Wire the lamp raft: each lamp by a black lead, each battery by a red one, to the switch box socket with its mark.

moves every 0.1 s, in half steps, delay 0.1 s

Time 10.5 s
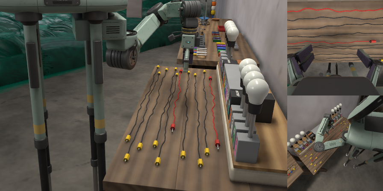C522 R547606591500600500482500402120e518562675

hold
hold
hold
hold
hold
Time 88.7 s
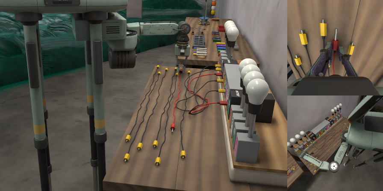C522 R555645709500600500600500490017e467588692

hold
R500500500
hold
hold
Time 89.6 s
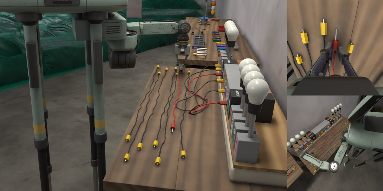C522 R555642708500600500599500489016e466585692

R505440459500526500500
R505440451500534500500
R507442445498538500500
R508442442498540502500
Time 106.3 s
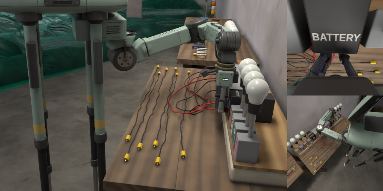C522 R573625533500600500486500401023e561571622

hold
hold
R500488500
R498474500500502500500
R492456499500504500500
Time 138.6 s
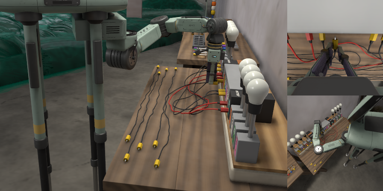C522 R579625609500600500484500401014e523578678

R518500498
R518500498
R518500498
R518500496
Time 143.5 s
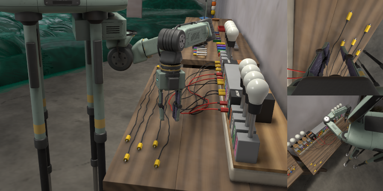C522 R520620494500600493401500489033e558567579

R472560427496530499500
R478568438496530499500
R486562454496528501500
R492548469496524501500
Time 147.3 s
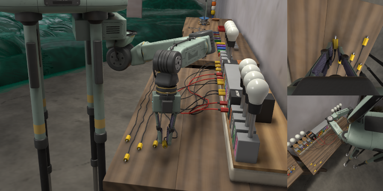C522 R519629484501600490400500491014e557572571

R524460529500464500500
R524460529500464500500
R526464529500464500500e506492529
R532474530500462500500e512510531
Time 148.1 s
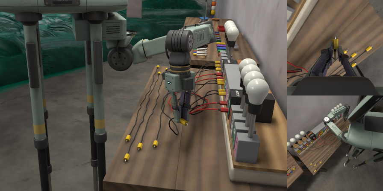C522 R533618497506599492420500440014e560567587

R545496534500462500500
R543496533500464498500
R543494533500464498500e499484538
R543496533500464500500e497484539
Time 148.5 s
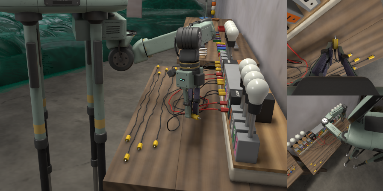C522 R543617504509599494440500420014e561565595

R543500533500464500500e499492534
R544508528500464500500e506514527
R544516526500462500500e513532520
R541524523502464498500
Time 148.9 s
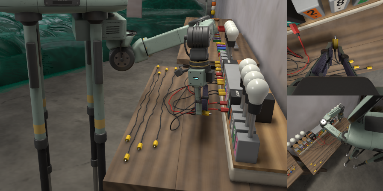C522 R552618511510599496464500407014e562568602

R541526521502466498500
R536526515500472500500
R532524510500480500500
R521516503500490500500
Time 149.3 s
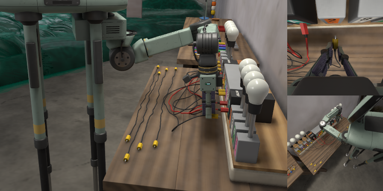C522 R560624514511599499484500401014e563570605

R512510500
hold
hold
R500500500
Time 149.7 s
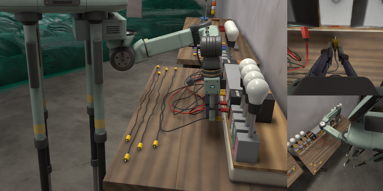C522 R561625514511599499485500401014e563571605

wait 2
R508500499500498500500
R516500498
R520498497
R518498496500498498500
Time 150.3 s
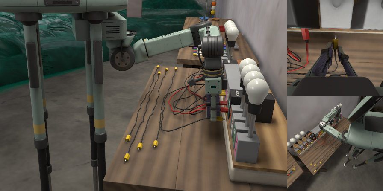C522 R564625514511599499486500401014e563572605

R518500496
R518500498
R518500500
R520500499
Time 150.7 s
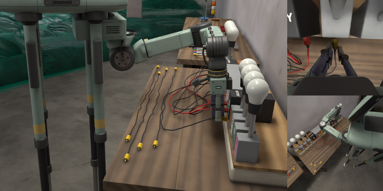C522 R567625513511599499486500401014e563572604

R526500498
R530500498
hold
hold
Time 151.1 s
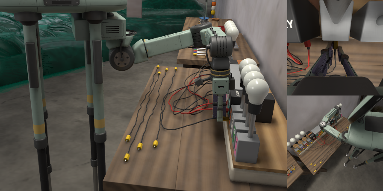C522 R569625513509600499486501401014e563573603

hold
R508500501e497490506
R498500500
R496500501
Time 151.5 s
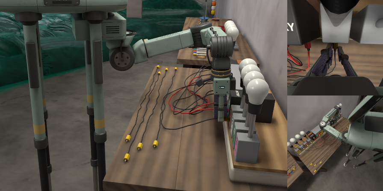C522 R569625513511599499486500401014e563572604

hold
hold
R498500502500500500510
R498500502500500500507
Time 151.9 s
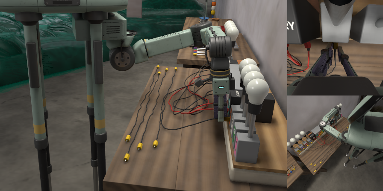C522 R569625513512599499487500401015e563572604

hold
hold
hold
hold
R498488498
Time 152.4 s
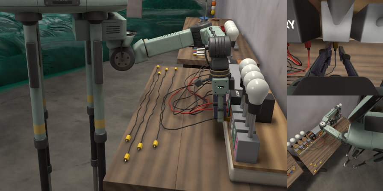C522 R568625513512599499487500401021e563572604

R496474499
R490456499500504500500
R482446500500508502500
R464454503500518502500e492476501
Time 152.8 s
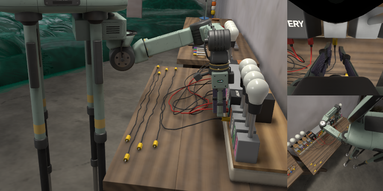C522 R566617513511599498484500401021e562568604

R448468501500528502513e494484503
R437482500500532502500e498494500
R431490499501536504500e499500496
R433498499503538504500
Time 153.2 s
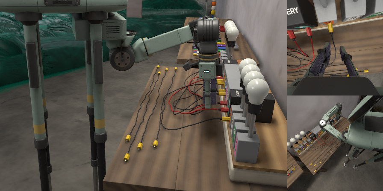C522 R554612513509600496462500408034e561566604

R435506497503540504500
R439512494500538502500
R443516494500538502500
R447516493503538504500
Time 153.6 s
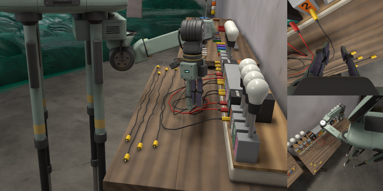C522 R540614512507600495437500422034e562569601

R445518493503538504500e503512475
R446518491502538502500e503512475
R447520493502538502500e502514473
R451526495503536504500e502518473
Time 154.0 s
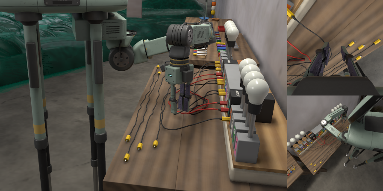C522 R529618511504600495418500443034e563572595

R455532494502538502500e503518475
R461538495502538502500
R463542495502536502500
R465544495502536502500
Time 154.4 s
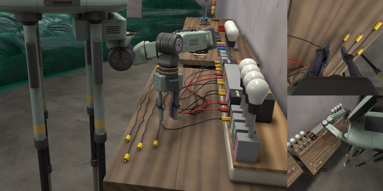C522 R520626510501600497405500468034e564577590

R465542497502538502500
R471540496502538502500
R481534493502538500500
R489528493504536499500
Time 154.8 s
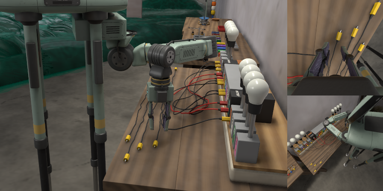C522 R514634509500600498400500496034e564583584

R495524493502534500500e498512486
R499516494502524500500
R499510496500516500500
R500504498500508500500
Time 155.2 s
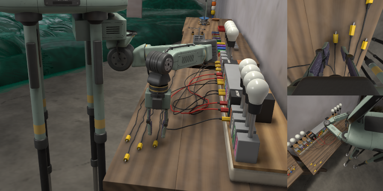C522 R513638507500600500401500515034e564585582

hold
hold
R499508496500502500488
R499516492500504500500
R497526490500504500500
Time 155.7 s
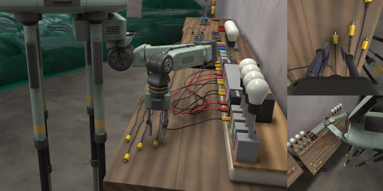C522 R513640507500600500402500518032e563586581

R497530490
R499524494500502500500
R500516498
hold
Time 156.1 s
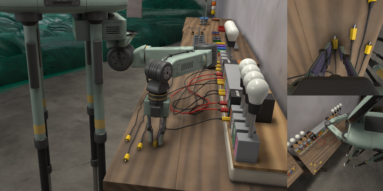C522 R513645505500600500402500520022e563589580

hold
hold
R500500498500500500478
hold
hold
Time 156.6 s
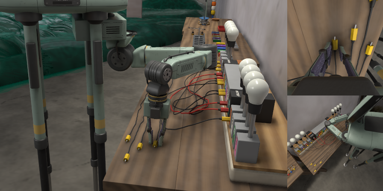C522 R512645505500600500402500520021e563589579

hold
hold
hold
hold
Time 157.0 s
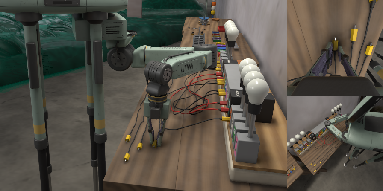C522 R512645505500600500402500520014e563589579

hold
hold
hold
R500490502
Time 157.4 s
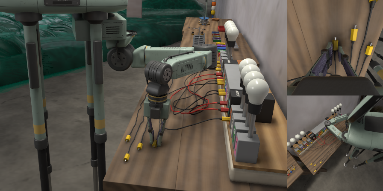C522 R512645505500600500402500520014e563589579

R501478508500498500500
R506460517500492500500
R514446528500486500500e505468534
R522432543500476500500e505458550
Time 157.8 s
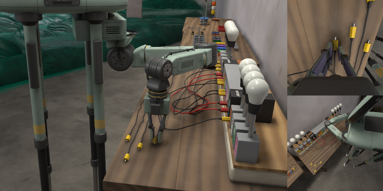C522 R513639507500600500401500516014e564585583

R525430553500470500500e504462560
R530432558502466500500e503464568
R533440562502464502500e500468573
R537454568502464502500
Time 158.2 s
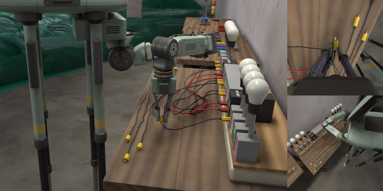C522 R519624519500600500400500493014e565577598

R542470575502464500500
R547484580502462500500e492494602
R552494584502462500500e476472618
R552498584502462500500e468470619
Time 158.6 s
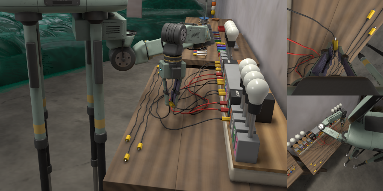C522 R528619535500600500406500466014e562574620

R550496584502464500500e466490610
R552496584500464500500e464508606
R551498582500464500500
R552498584502462500500
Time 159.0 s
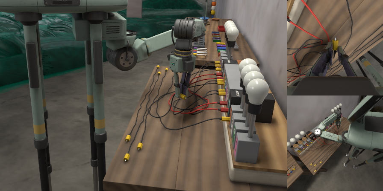C522 R540618553500600499418500442014e554574643

R552498584502464500500e443492586
R549496582502464500500e432474582
R552496584502462500500e434484576
R552496584500464500500e440502565
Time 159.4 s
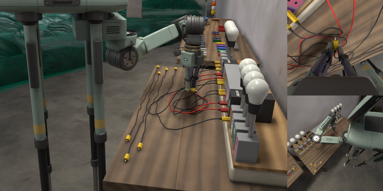C522 R550617571500600500438500422014e541573662

R552498584500464500500e445512558
R551500582502464500500e450508547
R555504575502464500500e457508538
R560516569502464500500e466510531
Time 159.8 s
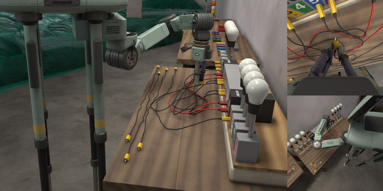C522 R562617589499600500460500408014e530575672

R560528558500466500500
R554534541502472498500
R544532524502480498500
R530522510
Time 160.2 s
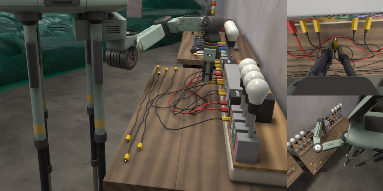C522 R574623600499600500483500402014e527579675

R514512502500496500500
hold
R502502498
hold
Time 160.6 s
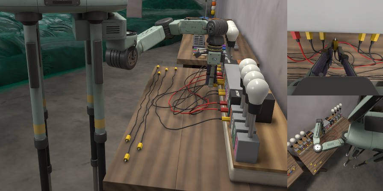C522 R577625601499600500486500401014e528579675

hold
hold
R508500499500500498500
R516500496
R520500495
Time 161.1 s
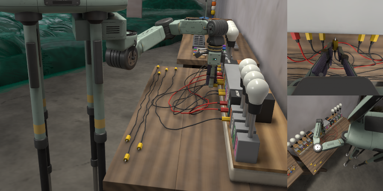C522 R578625601500600500486500401014e529580675

R520500495
R518500498
R518500498
R518500498
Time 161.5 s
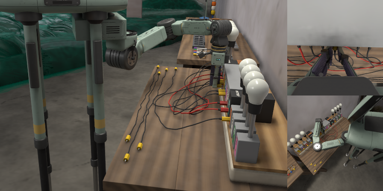C522 R582626600500600500486500401014e532580673

R520500495e507494493
R524500495
R525502495
R525502495
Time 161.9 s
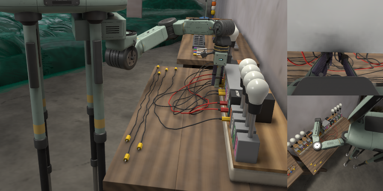C522 R584625600498600501486500401014e533579671

hold
hold
R506500497
R498500500
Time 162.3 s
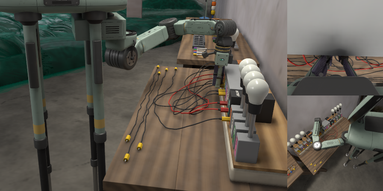C522 R584625600498600501486501401014e533579671

R496500501
hold
hold
R498500500500500500510
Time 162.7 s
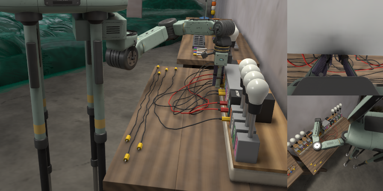C522 R584626600500600500486500401014e532579672

R498500500500500500507
hold
hold
hold
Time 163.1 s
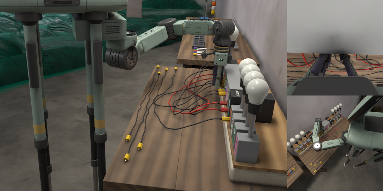C522 R584626600500600500486500401021e532579672

hold
R498488500
R496474501
R491456507500496500500
R482446515500494500500e477470509
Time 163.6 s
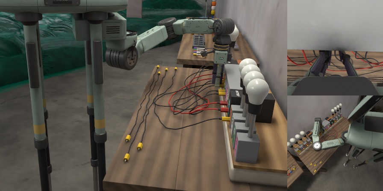C522 R583622600500600500486500401021e531577672

R460452534500488498500
R443466554500480498513
R435478571500474498500e402474550
R436488579500470500500e385464546
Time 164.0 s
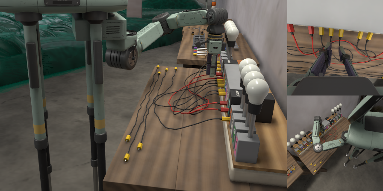C522 R574613609501600500498500400024e517572680

R448496590500468500500e389484541
R463504600500466500500e400508536
R474508606500464500500e407518531
R478510608502464498500e414516522
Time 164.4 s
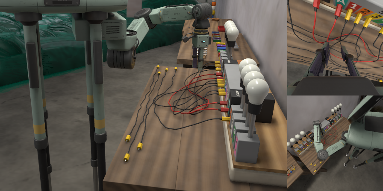C522 R564612628502600500522500402034e494572688

R481510610502464498500e418516517
R481510610502464500500e425518512
R480510608502464500500e423492500
R481510610502464498500e422476492
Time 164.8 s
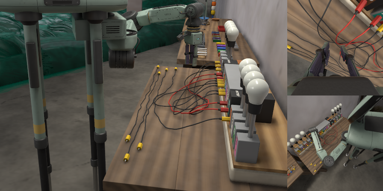C522 R559614652503600501547499412034e477574690

R480506608504464497500e434484493
R481508610504464497500e447500495
R482510607502464500500e459506497
R483510609502464500500e467510498
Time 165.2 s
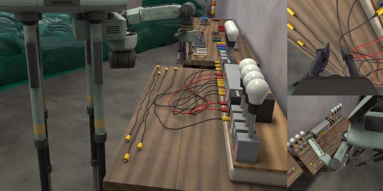C522 R555616675504600503569500427034e465573689

R482510605504466497500e473508498
R482516603504464497500e475506497
R483530597504464499500
R484546589504464499500
